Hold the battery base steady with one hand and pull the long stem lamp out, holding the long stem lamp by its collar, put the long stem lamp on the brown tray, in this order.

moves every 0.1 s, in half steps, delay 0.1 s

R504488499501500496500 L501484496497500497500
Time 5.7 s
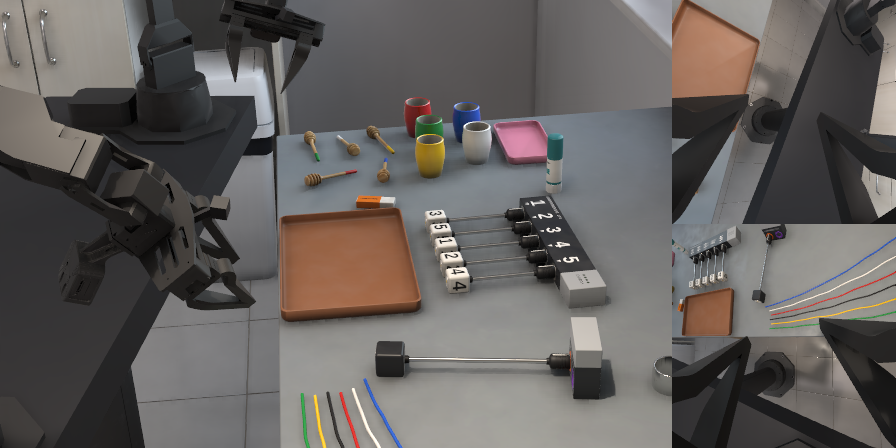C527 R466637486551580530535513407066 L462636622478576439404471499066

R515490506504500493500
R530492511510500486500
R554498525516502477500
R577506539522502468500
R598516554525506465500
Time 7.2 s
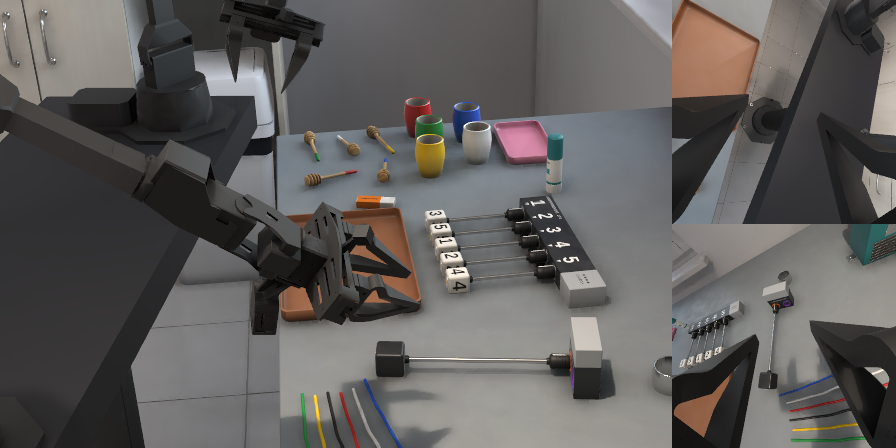C527 R511654508580557518515511402049 L462636622478577440404471499066

R560508533494516501494
R569516537493520504500
R583530542493524511500
R591544550497526522495
R595554559503528530500
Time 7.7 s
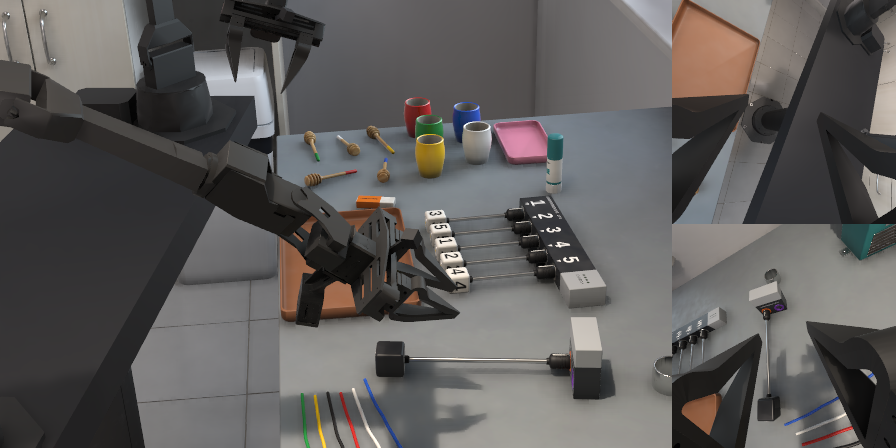C527 R525663513577564503500504400038 L462636622478577440404471499066

R590558562509524531500
R580554560514518528500
R570544553514510518500
R560530543
R546512531
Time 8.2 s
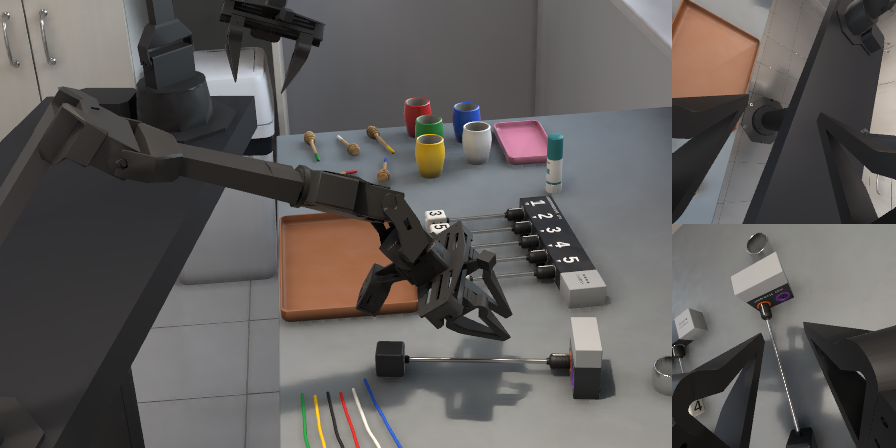C527 R540677522563578498487508401038 L462636622478577440404471499066

hold
R519480517503498495500
R513474513
hold
R515478514502496492500
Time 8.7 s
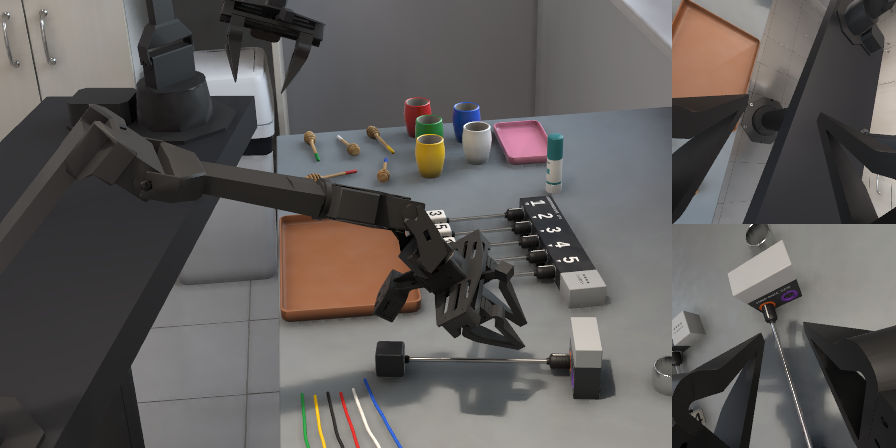C527 R542680524562578498487509401038 L462636622478577440404471499066

R525486516502494492500
R534494522500490490500
R539500526501488488500
R541502526501488488497
R543504527501488488500
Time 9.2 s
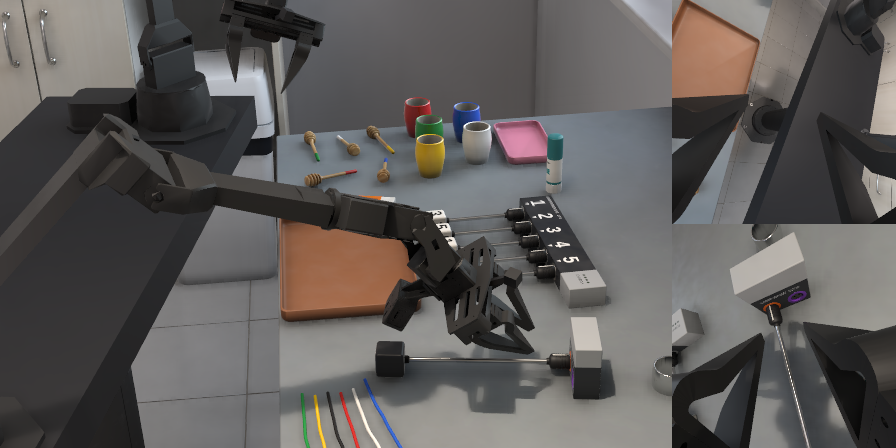C527 R546684526564577501492508401037 L462636622478577440404471499066

R542502524
R540498524502494490500
R532490520
hold
hold
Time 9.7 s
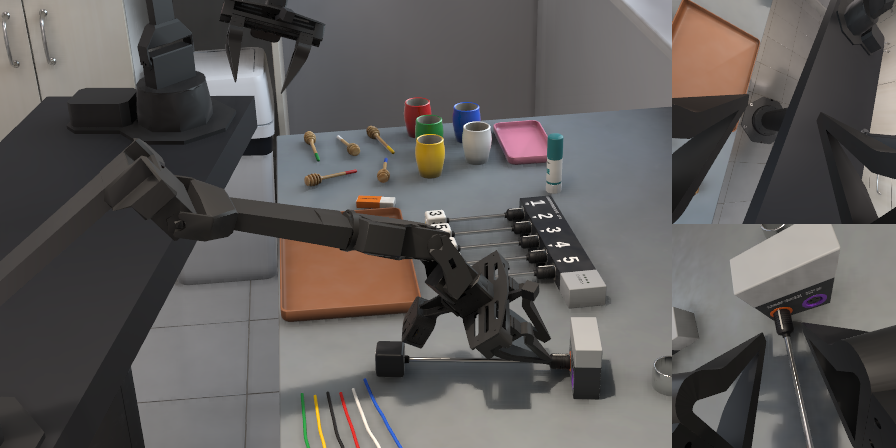C527 R551690529565575503496508400035 L462636622478577440404471499066

hold
hold
R516478510
R522486509
R527494508
R528496504
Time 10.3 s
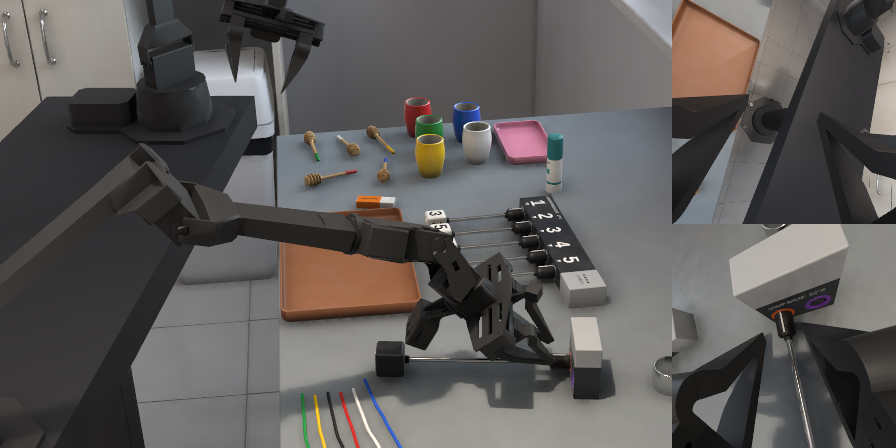C527 R552691529566575503496508400035 L462636622478577440404471499066

R526494502
R525490498
hold
hold
hold
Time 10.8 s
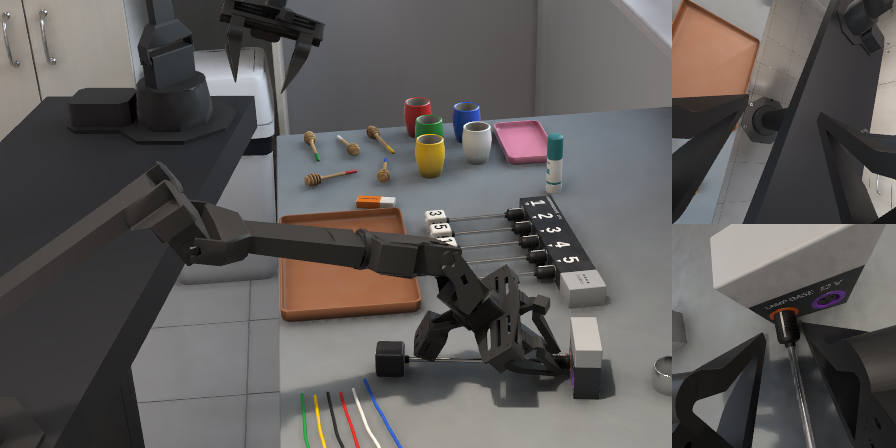C527 R554695530566575504497508400035 L462636622478577440404471499066

hold
R515470495499500494464
hold
hold
hold
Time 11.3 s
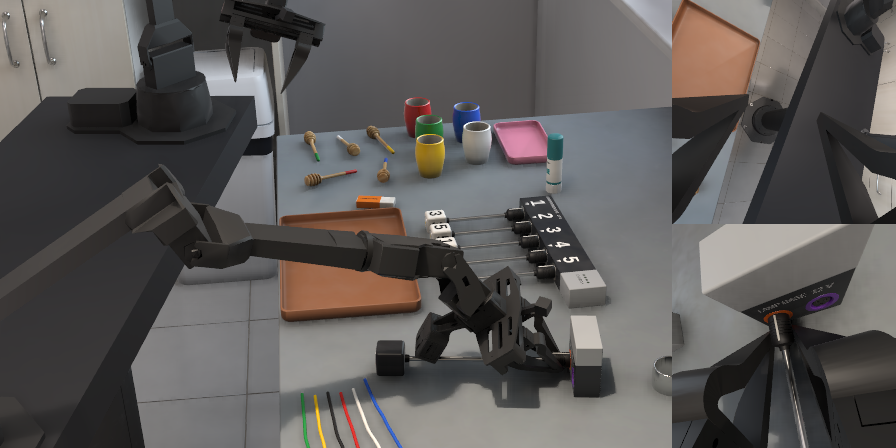C527 R555696530565576504497508400017 L462636622478577440404471499066

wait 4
R505456505502504492500
R497446512502508490500
R484444515502518490500
R474444516502524490500
R468444515502528490500
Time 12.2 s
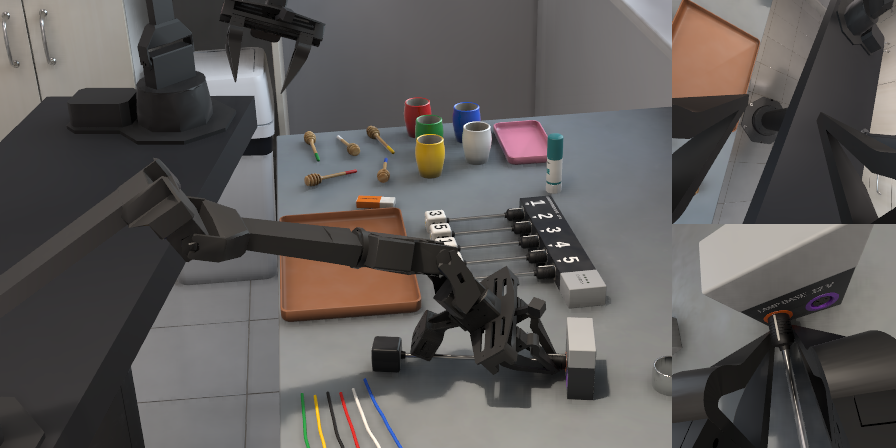C527 R552695529566575498487508401017 L462636622478577440404471499066

R464444514501530488500
R467444511501530488500
R470444507501528488500
R478446507500522490500
R484446507500514490500
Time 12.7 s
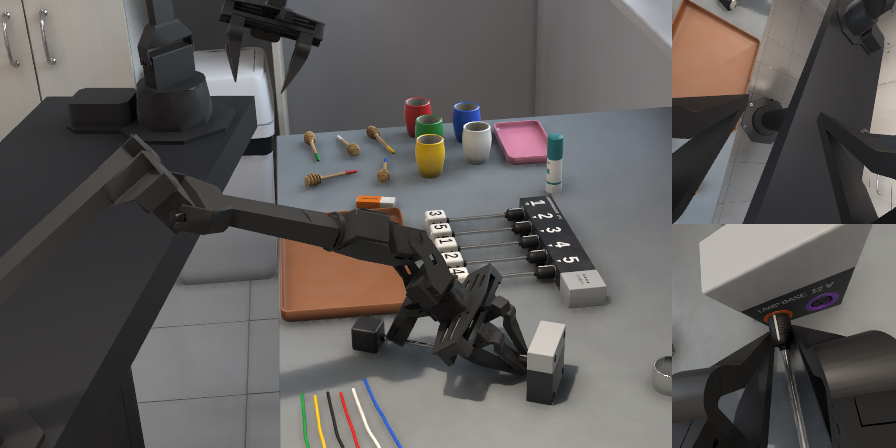C527 R544695529565574483466509407017 L462636622478577440404471499066

R494446509502508492500
hold
hold
hold
R509448512504500491515
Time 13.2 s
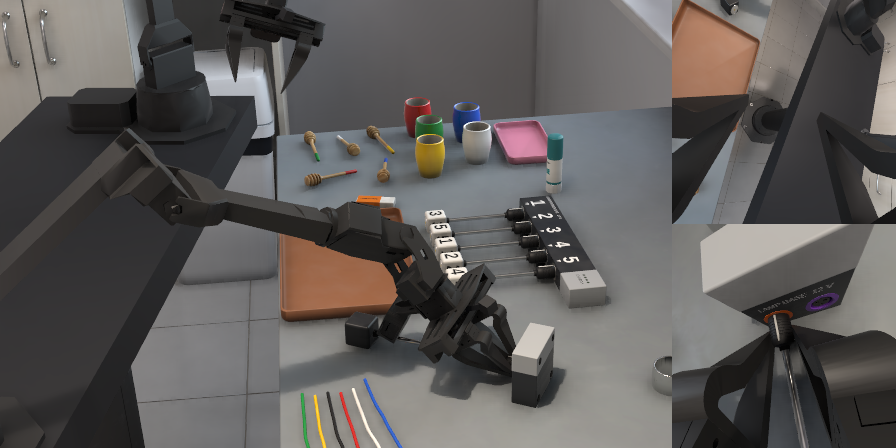C527 R542695529564574480462508408020 L462636622478577440404471499066

hold
hold
hold
R509444514
R496432516
R483418519502496490500
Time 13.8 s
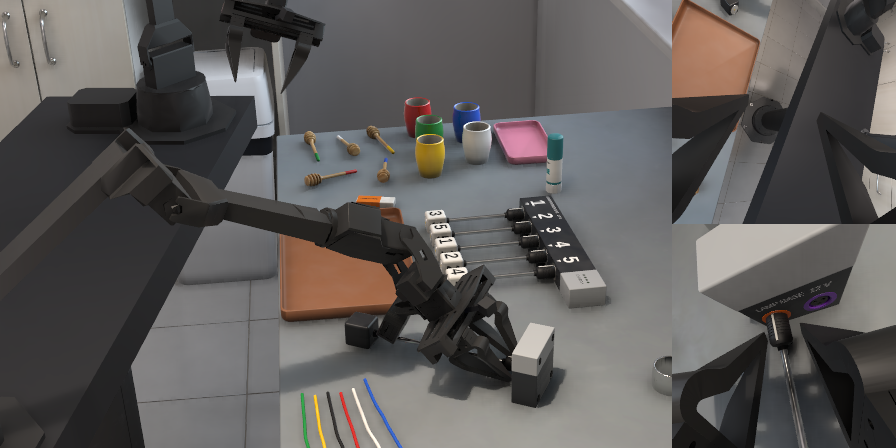C527 R540695528564574479461508408032 L462636622478577440404471499066

R472400524503490488500
R469392528502480484500
R473394527500468482500
R478400522499460477500
R482406514499454477500
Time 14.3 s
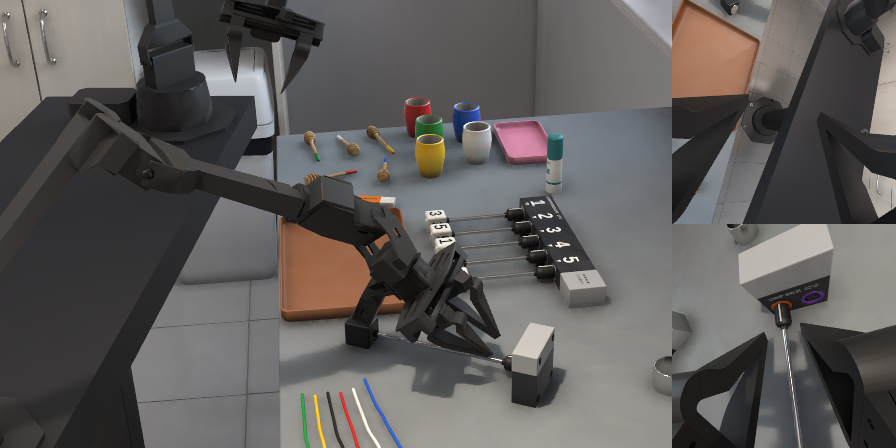C527 R534685531570571487475508404032 L462636622478577440404471499066

R485408505501452478503
R490412483503450478500
R494416466503452478508
R499428461505462481500
R501438467504472484500
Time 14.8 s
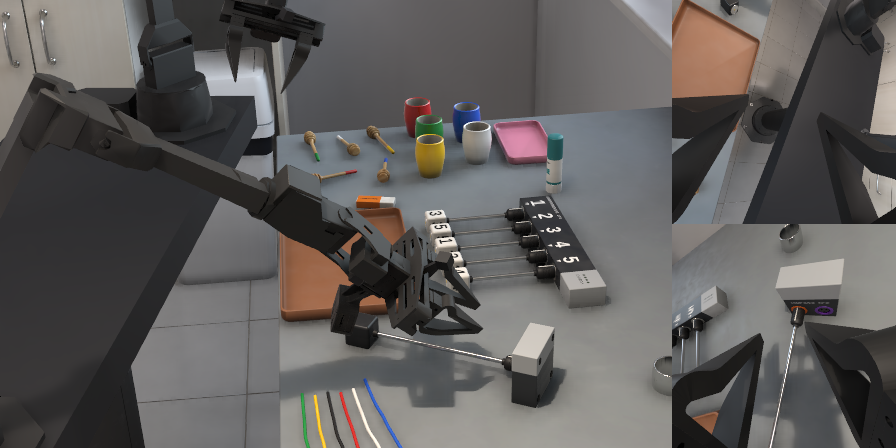C527 R530677529576563512508509401040 L462636622478577440404471499066

R505446479503478486500
R504452484503480488500
R504456482504482491500
R505454477504484491505
R512452466505476487500
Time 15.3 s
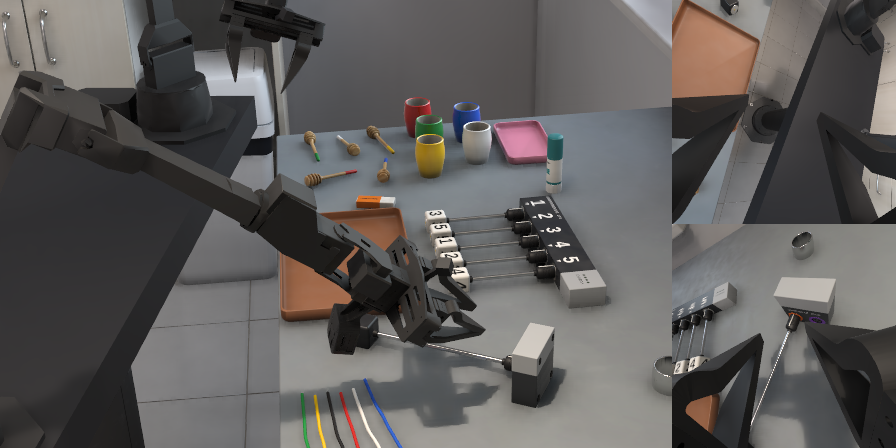C527 R529676526575562523522509403040 L462636622478577440404471499066

R517450455506466485510
R520452443508458485500
R518456432507454487505
R520460433503450488500
R521468437500448490505
